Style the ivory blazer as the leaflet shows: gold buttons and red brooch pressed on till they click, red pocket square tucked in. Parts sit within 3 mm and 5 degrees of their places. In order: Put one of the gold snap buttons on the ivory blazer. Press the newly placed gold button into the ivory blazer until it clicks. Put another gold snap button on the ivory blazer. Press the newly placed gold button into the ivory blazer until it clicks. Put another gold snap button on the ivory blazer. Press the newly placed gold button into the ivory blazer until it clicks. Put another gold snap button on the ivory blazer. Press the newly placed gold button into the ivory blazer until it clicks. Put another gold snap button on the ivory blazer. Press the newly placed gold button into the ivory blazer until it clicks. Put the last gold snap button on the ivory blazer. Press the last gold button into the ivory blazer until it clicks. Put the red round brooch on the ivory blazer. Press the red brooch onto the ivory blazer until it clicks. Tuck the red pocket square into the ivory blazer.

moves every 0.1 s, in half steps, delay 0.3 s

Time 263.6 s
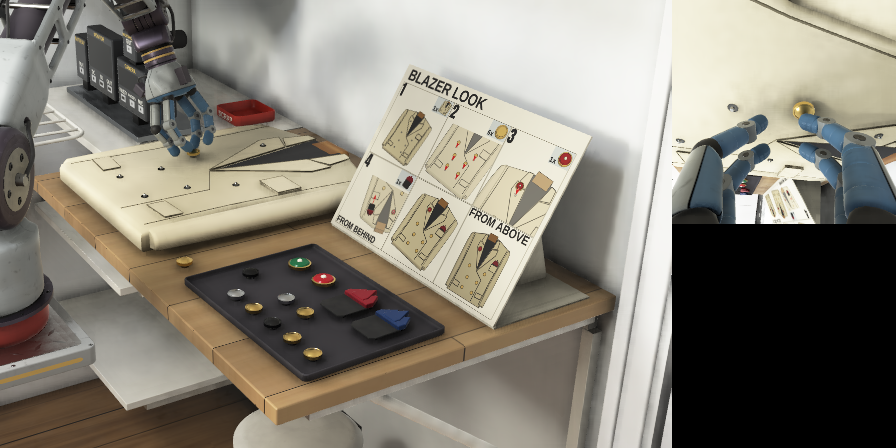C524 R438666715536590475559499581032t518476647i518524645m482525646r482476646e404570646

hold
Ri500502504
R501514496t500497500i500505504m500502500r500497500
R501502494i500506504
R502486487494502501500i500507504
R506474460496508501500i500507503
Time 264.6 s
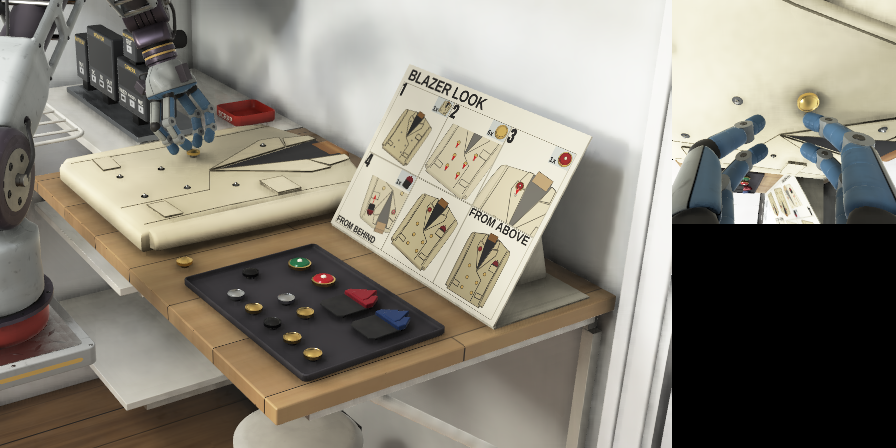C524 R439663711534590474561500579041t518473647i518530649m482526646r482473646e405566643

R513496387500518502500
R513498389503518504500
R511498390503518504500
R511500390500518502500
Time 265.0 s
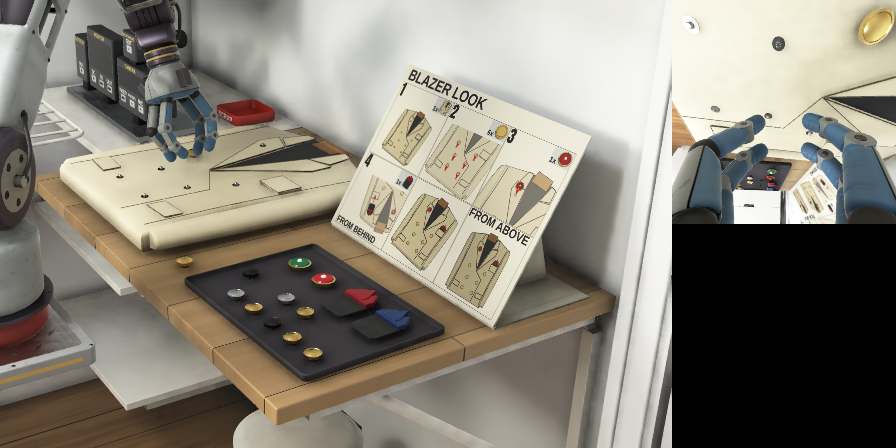C524 R441660689529591471571500571039t518473647i518527647m482527646r482473646e407549631

R511500390500518502500
R511498390502518502500
R511500390502518502500
R513506391500518502500
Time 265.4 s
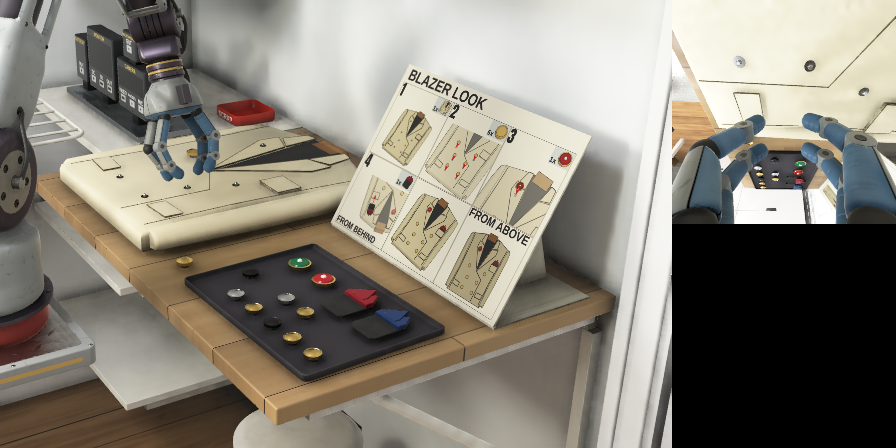C524 R443660664524592470579500561039t518473647i518528647m482527646r482473646e410538617

R512512394500518502500
R509532402502518502500
R508550417502514502500
R505554452500508502500
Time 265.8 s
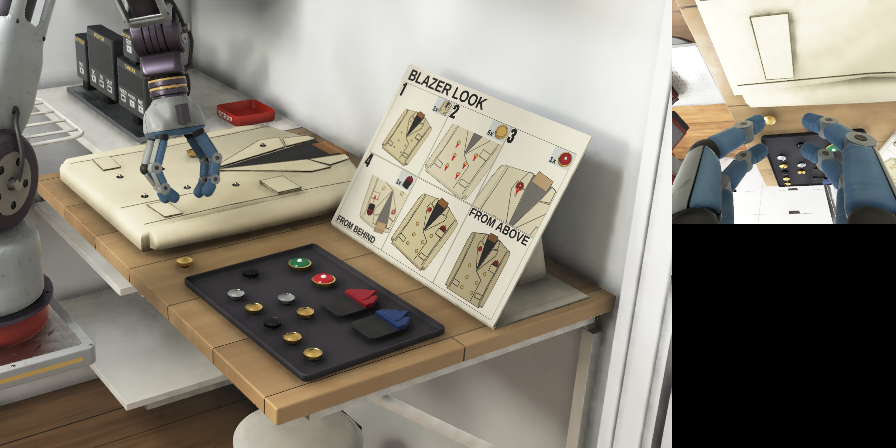C524 R446660640518593469587500549039t518473647i518528647m482527646r482473646e412530604

R501544484
R500528500
R500512500
hold
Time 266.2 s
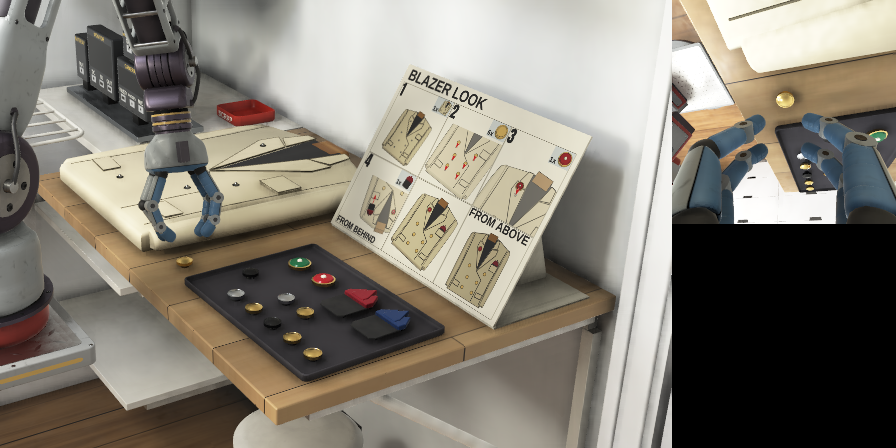C524 R447669623513594469592500540039t518473647i518528647m482527646r482473646e417529601

hold
hold
R502516500t500504500i500496499m500497500r500503500
R504530501t500505500i500494499m500496500r500504500
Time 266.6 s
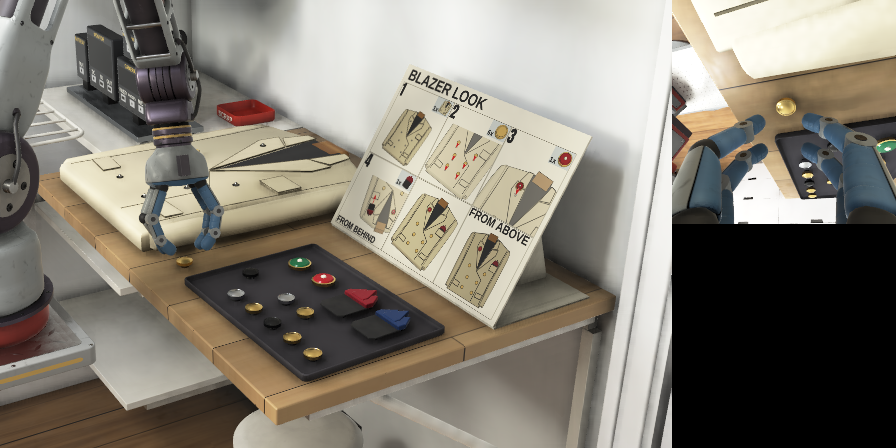C524 R447673623513594468592500540039t518473647i518528647m482527646r482473646e418531604

R502532502t500505500m500496500r500504500
R500522500t500505500i500496500m500496500r500504500
R500514500t500505500i500496500m500496500r500504500
R500508500t500505500i500496500m500496500r500504500
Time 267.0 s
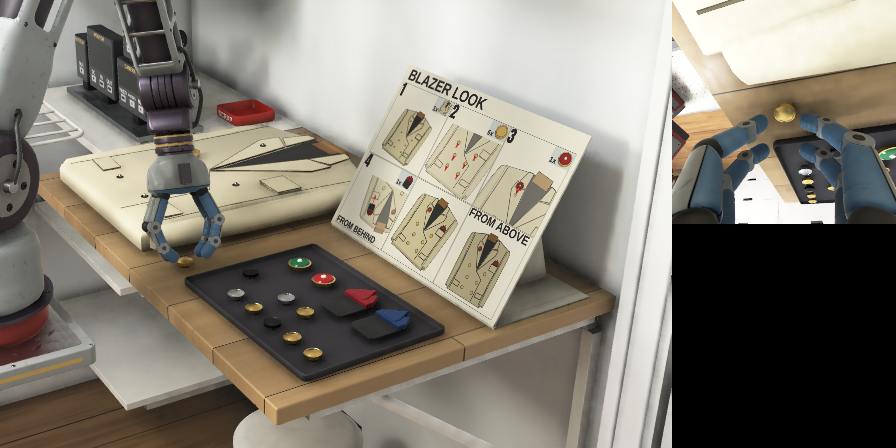C524 R448677623513594468592501540031t518477647i518524646m482525646r482476646e420533607

Rt500505500i500496500m500496500r500504500
R500504500t501500500i500501501m500496501r500504501
Rm500496500r500504500
Rt500499499i500501500m500495500r500505500
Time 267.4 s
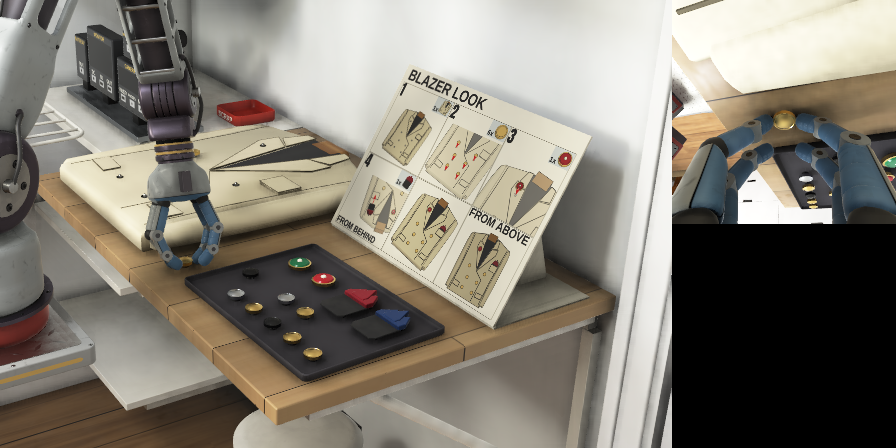C524 R448680623514594468592500540023t518482647i518521646m482520646r482480646e421535609

Rm500495500r500505500
Rm500495500r500505500
Rm500495500r500505500
Rt500499501m500495500r500505500
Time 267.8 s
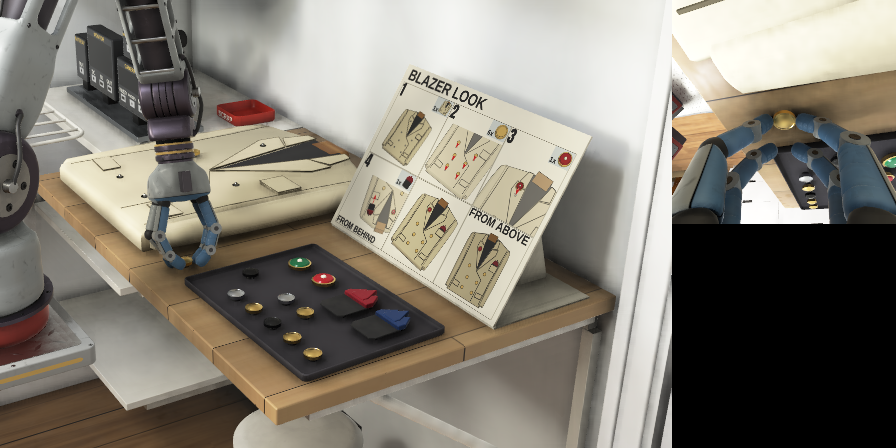C524 R448680623514594469592500540023t519481646i518520646m482515647r482485647e421535609

Rm500495500r500505500
Ri500502501m500495500r500505500
R500504500t500502500i500498500m500497499r500503499
Rt500507498i500490498m500490495r500510495
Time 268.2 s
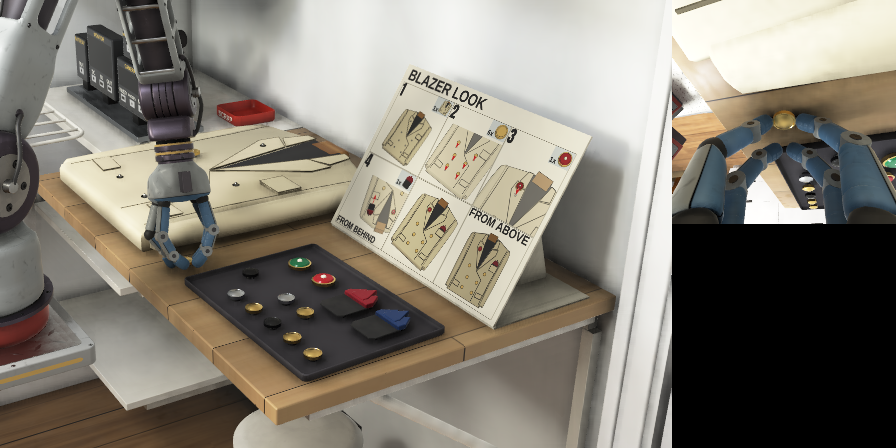C524 R448680623514594469592500540024t518481646i518521646m482509647r482491647e421535609

Rt500512495i500483494m500484491r500516491
Rt500513494i500481493m500482490r500518490
Rt500513495i500481493
Rm500482491r500518491
R500500498
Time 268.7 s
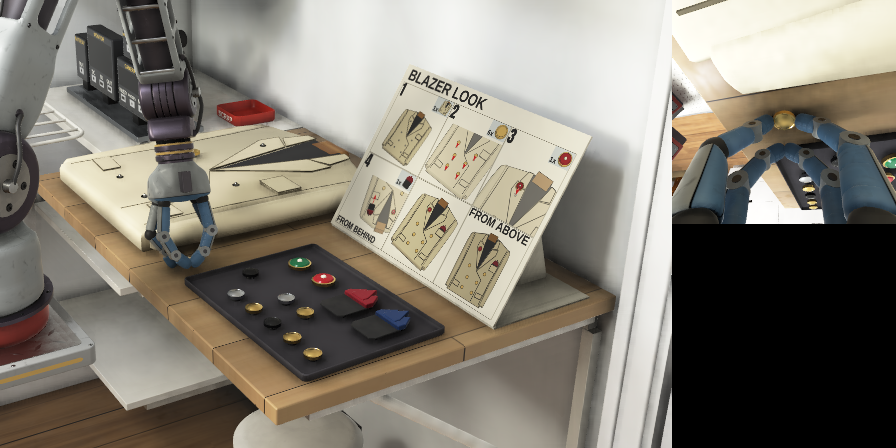C524 R448680623513594469592500540020t518483646i518519646m482506646r482495646e421535609

R500488498
R500468500500502500500t500511496i500485495m500485493r500515493
R499440504500506500500t500506498i500491498m500491496r500509496
R500420512500512500500t500505499i500493498m500493497r500507497
R508426543500514500500t500506498i500491497m500492496r500508496
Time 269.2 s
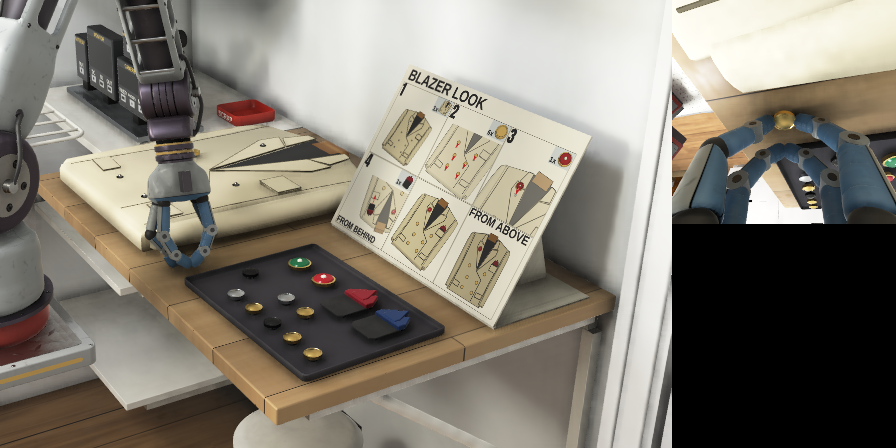C524 R448679623513594468592500540019t518483646i518519645m482505646r482495646e421535608

R517446576498516500500t500508497i500489496m500489495r500511495
R523470595498516500500t500509497i500487496m500487494r500513494
R524486603500516500500t500510496i500485495m500485493r500514493
R525496605500516500500t500509497i500487496m500487494r500512494
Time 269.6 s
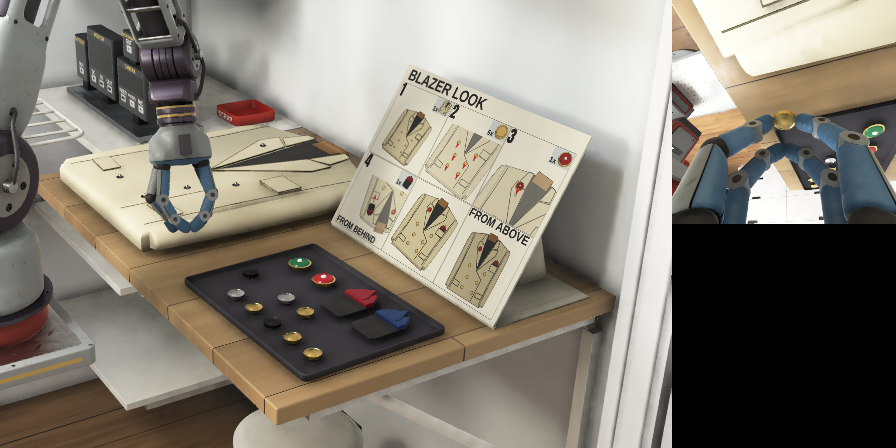C524 R448664627511594468594500533021t518483646i518519646m482506646r482494646e416528599

R523500606500516500500t500510496i500485495m500486493r500514493
R523502606500516498500t500509497i500487496m500488494r500512494
R525502605500516498500t500510496i500485495m500486493r500514493
R524506603502514500500t500512496i500483494m500484492r500516492
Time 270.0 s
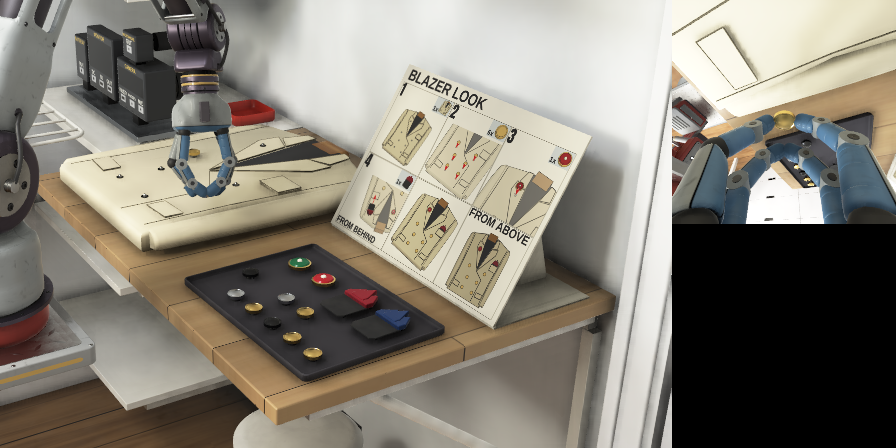C524 R453660649507594466598500522020t518483646i518519646m482506646r482495646e419535610

R523510597502512500500t500513495i500481493m500482491r500518491
R517516574502508500500
R511518545
R506512521t500510496i500484494m500485492r500515492
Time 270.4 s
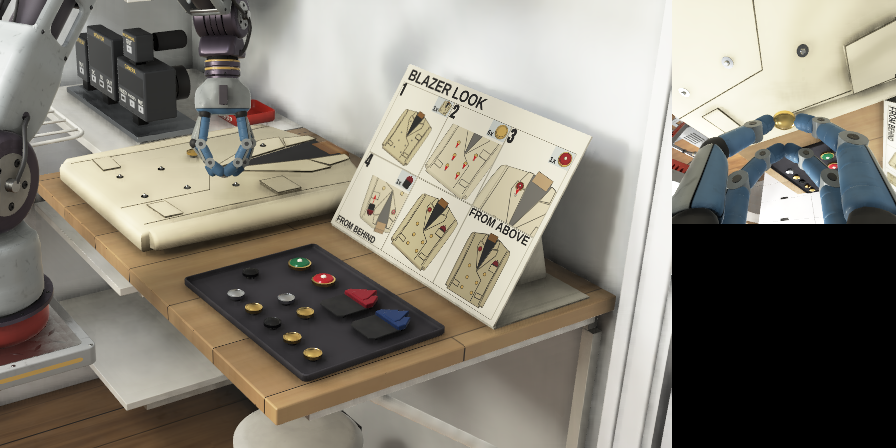C524 R458660672503594466600500510020t518483646i518519646m482505646r482495646e424547623

R502506510t500506498i500490497m500491496r500509496
Rt500505499i500492498m500493497r500507497
Rt500505498
hold
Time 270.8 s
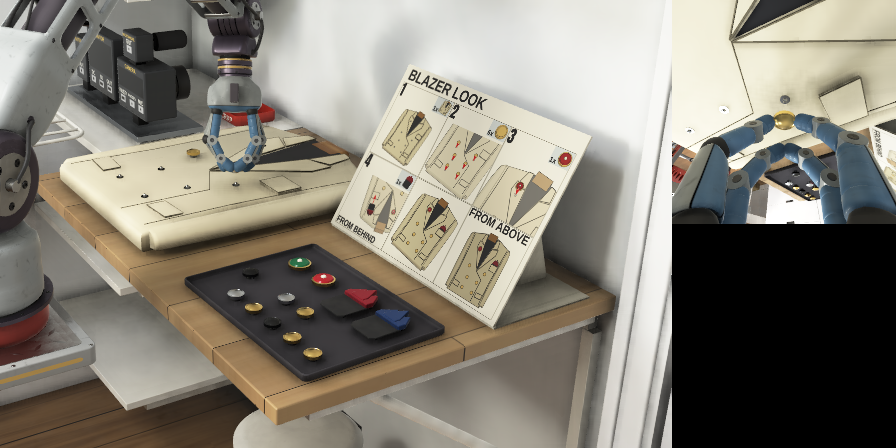C524 R461663683502594466600500506019t518483646i518519646m482505646r482495646e426556631

hold
R500516500
R502530502
R502528502
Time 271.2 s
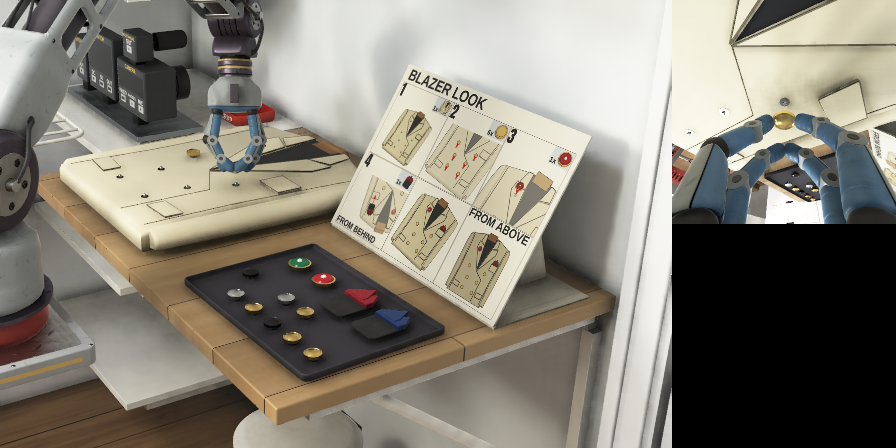C524 R461663684502594466600500506021t518483646i518519646m482506646r482494646e426557631

R500516502
R500508500
R500506500
hold
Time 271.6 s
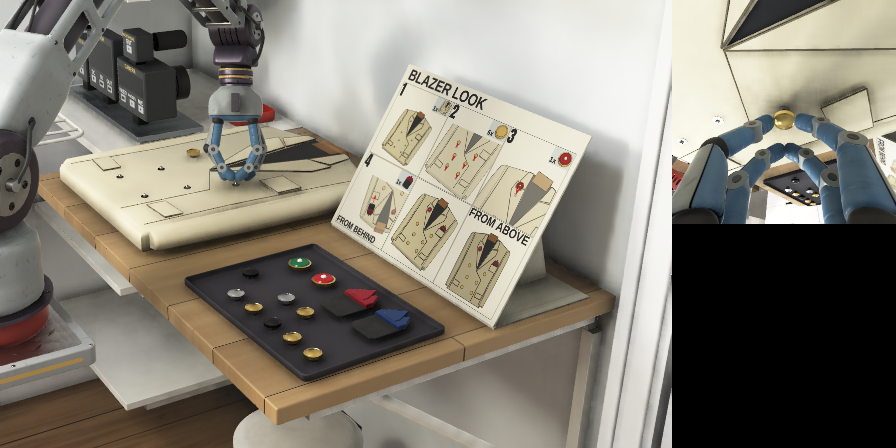C524 R461668684502594466600500506021t518483646i518519646m482506646r482494646e427559632

hold
hold
Rt500503499i500496498m500496498r500504498
Rt499500500i500499500m500499500r500501500
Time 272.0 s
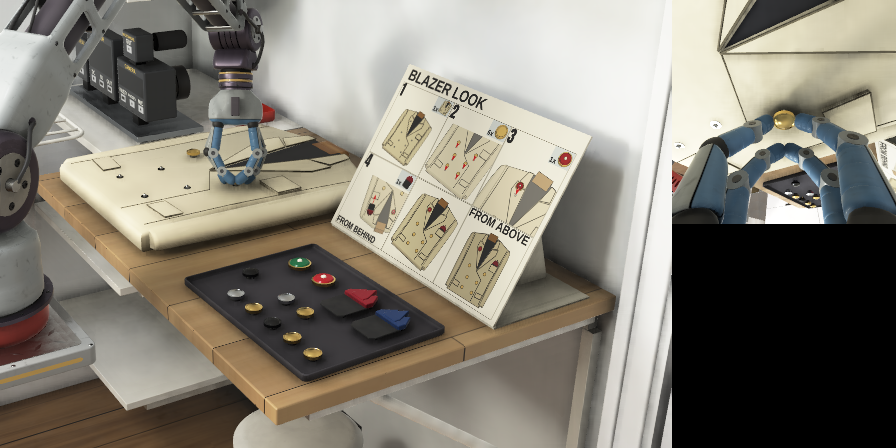C524 R461669684502594466600500506021t518483646i518519646m482506646r482494646e427560633

Rt500499500i500501500m500501500r500499500
hold
Rt500499500i500501500m500501500r500499500
Rt500499500i500501500m500501500r500499500
Rt500495500i500505500m500505500r500495500
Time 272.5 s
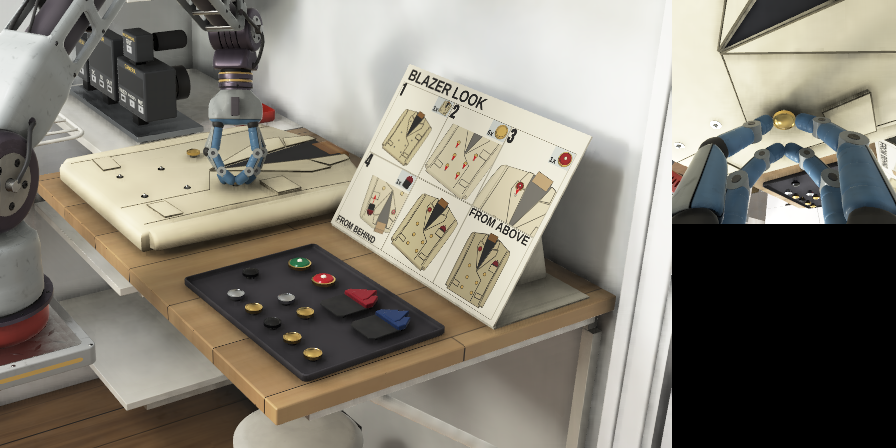C524 R461669684502594466600500506023t518481647i518520646m482507647r482493647e427560633

Rt500492500i500508500m500512500r500488500
Rt500494500i500506500m500515500r500485500
Rt501498500i500503500r500488500
Rt501501500i500499500m500507500
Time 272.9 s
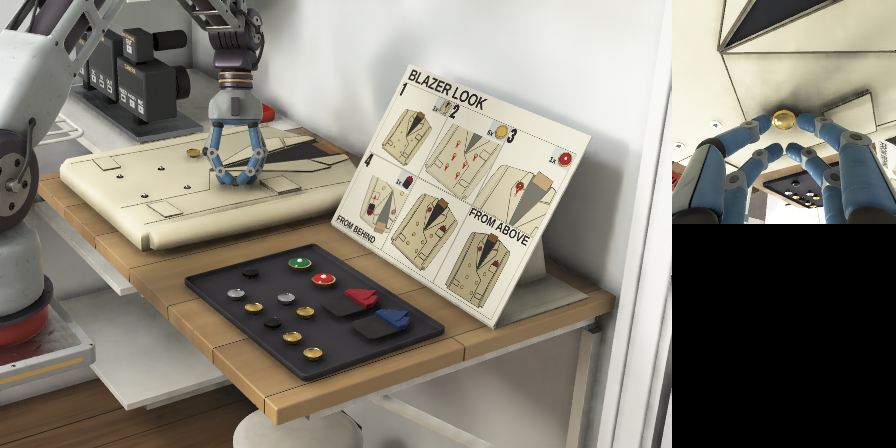C524 R461669684502594466600500506030t518478647i518523646m482510646r482490646e427560633

Rt500502500
Ri500497500
Rt500501500
hold
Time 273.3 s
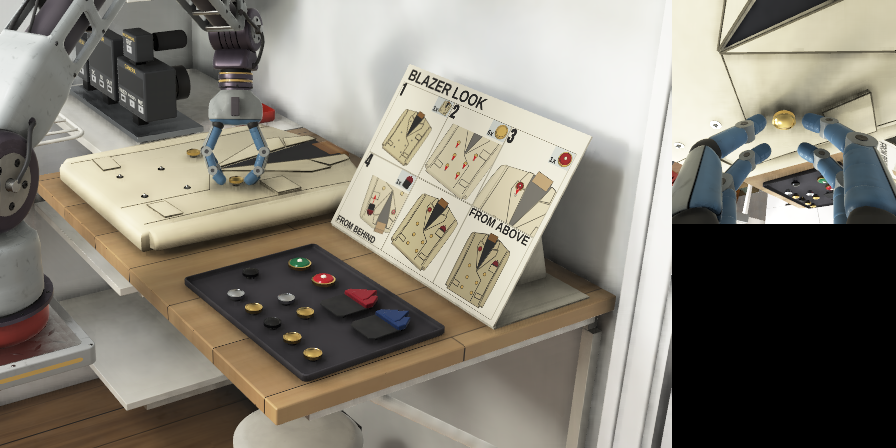C524 R461669684502594466600500506036t519475647i518527647m482524646r482476646e427560633

hold
R500486500
R498474500
R485476499
R473484499
R471494500
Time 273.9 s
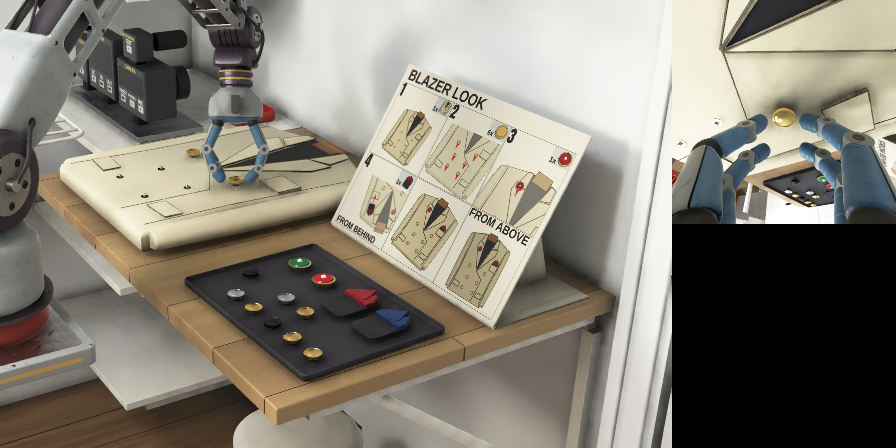C524 R461667684502594466600500506033t519475647i518525646m482524646r482476646e427559632

R477504498
R487512496
R495516497
R502518498
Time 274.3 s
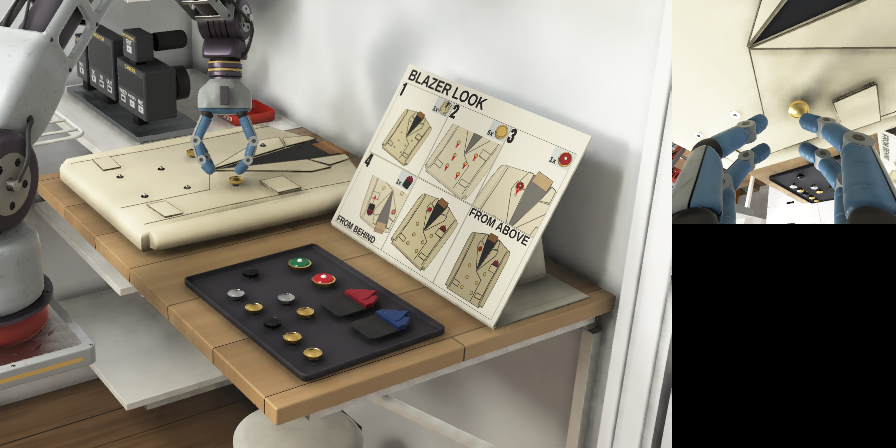C524 R456665684503594466600500506033t519475647i518525646m482524646r482476646e424556631

R500518498
R500518498
Ri500502503
hold
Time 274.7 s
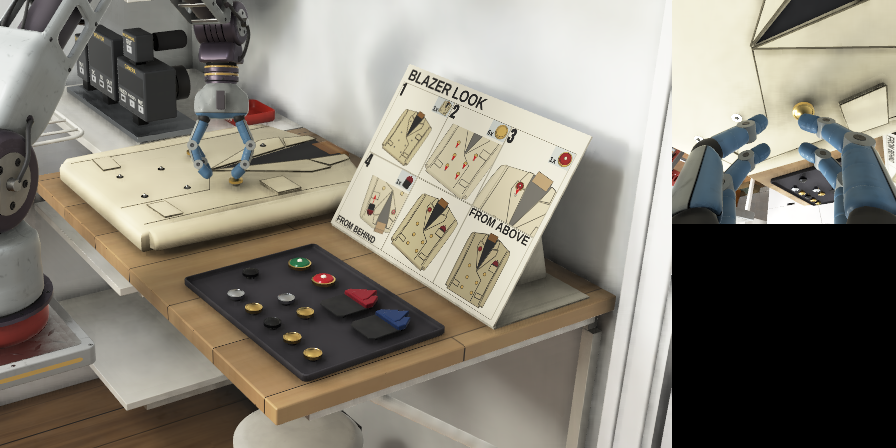C524 R456666683503594467600499506032t519475647i518523645m482524646r482476646e424556631

Ri500503504
R498514498t500498500i500506504m500502500r500497500
R498500498t500497500i500508504m500503500
R498486492496500503500t500498500i500509504
R505474464496504503500
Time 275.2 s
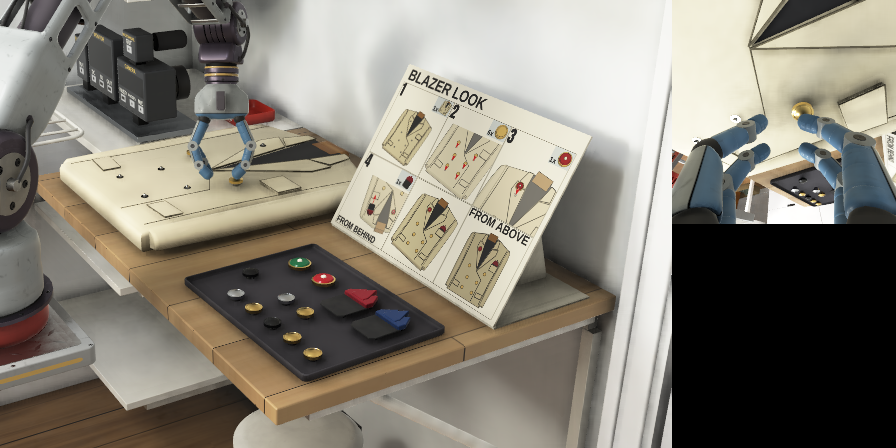C524 R456666683504594467600498506031t519475647i518523645m482525646r482476646e424556631

R513466432496508503500i500501500
R519474411496510501500i500497498
R521486400496510501500
R520494396496510501500
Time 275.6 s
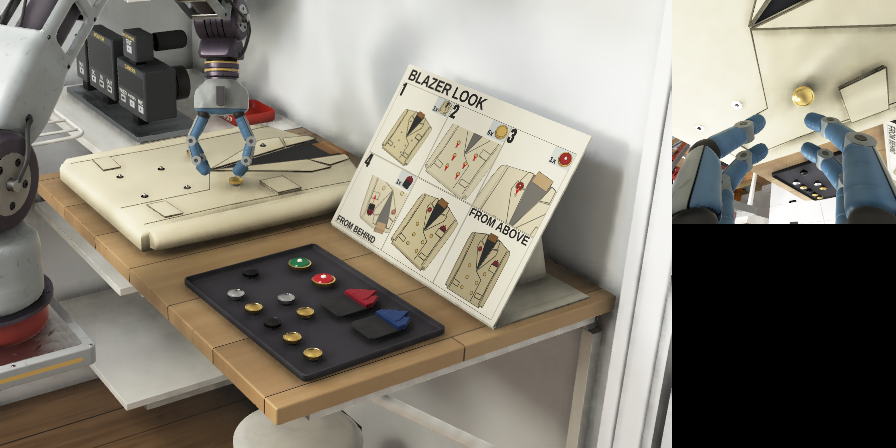C524 R456662678502594466600499504042t519473647i518531649m482527647r482473646e424553629

R520498396496510501500
R520500396496510499500
R522498396496510499500
R520498396496510501500
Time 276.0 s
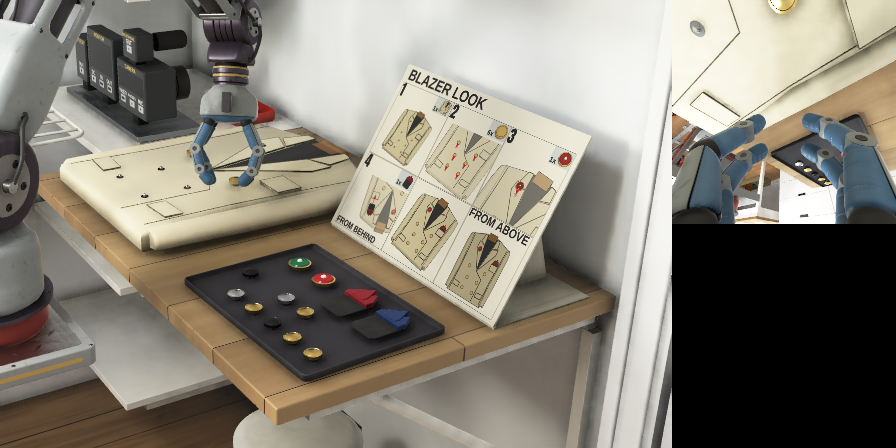C524 R460660656499593464600500496038t519473647i518527647m482527647r482473646e426543617

R520498396496510501500
R520498396496510501500
R520498396494510501500
R523500398496510501500
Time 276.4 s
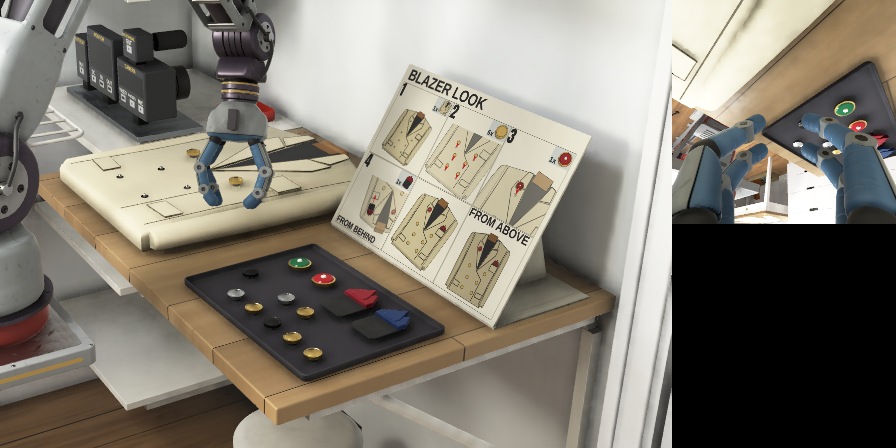C524 R465660633496592462599500489038t519473647i518527647m482527647r482473646e428536605

R523500398496510499500
R520504396496510499500
R519512398496510501500
R520528406496510501500
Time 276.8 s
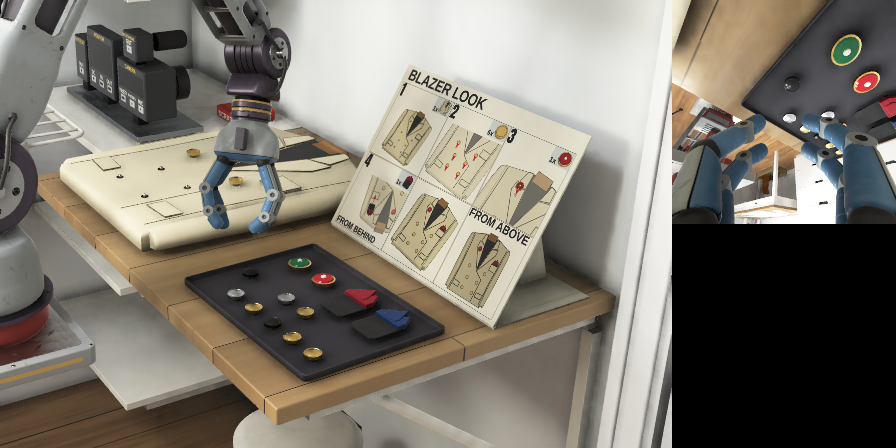C524 R470660610492591460598500481038t519473647i518527647m482527647r482473646e431531594

R517544421496508501500
R509550453496506501500
R503542483
R502526498
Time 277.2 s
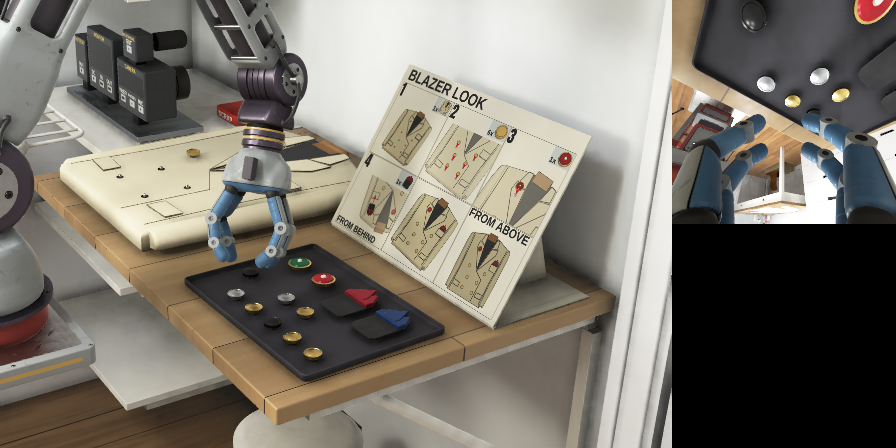C524 R474664589488590458596500473038t519473647i518527647m482527647r482473646e436529585

R500510498
R500504500
hold
hold
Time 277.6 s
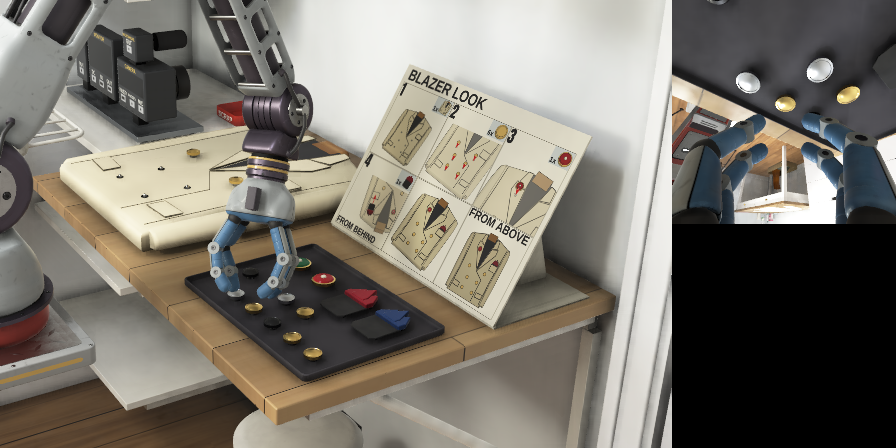C524 R475671585487590457596500472038t519473647i518527647m482527647r482473646e443534586

hold
R500516500t500504500i500497500m500497500r500503500
R502532500t500505500i500495500m500495500r500505500
R502532500t500505500i500495500
R502522500t500505500i500495500m500495500r500505500
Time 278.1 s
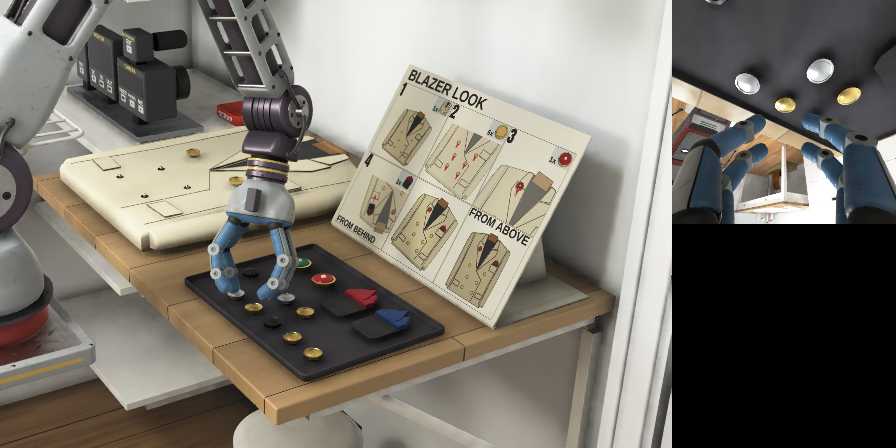C524 R475672585488590457596500472038t519473647i518527647m482527647r482473646e443534586

R500514500t500505500i500495500m500495500r500505500
R500510500t500505500i500495500m500495500r500505500
Rt500505500i500495500m500495500r500505500
Rt500501500m500495500r500505500
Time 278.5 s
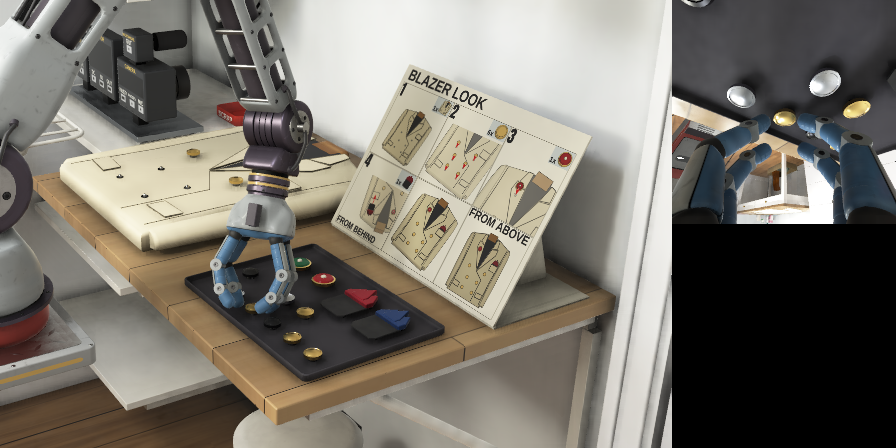C524 R475678585487590457596500472027t519479647i518522647m482522646r482478646e447537589

Ri500499500m500495500r500505500
Rm500495500r500505500
Rm500495500r500505500
Rm500495500r500505500
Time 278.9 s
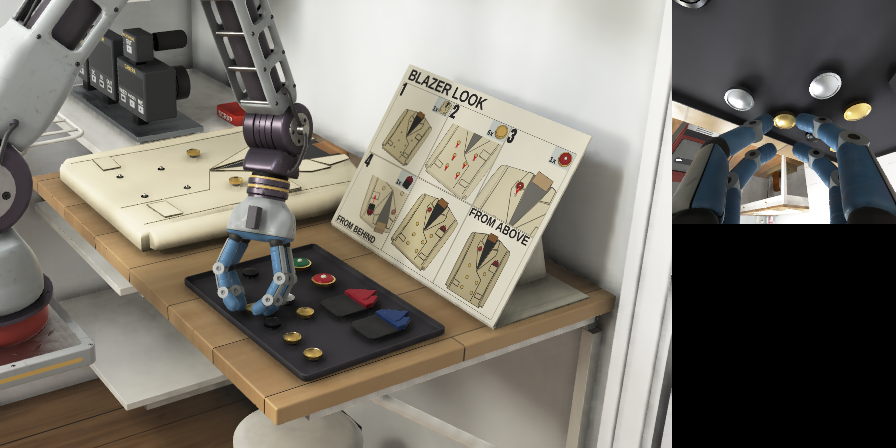C524 R475678585488590458596500472023t518482647i518521647m482516647r482484647e447538589

Rm500495500r500505500
Rm500495500r500505500
Rm500495500r500505500
Rt500506498i500492498m500494497r500506497
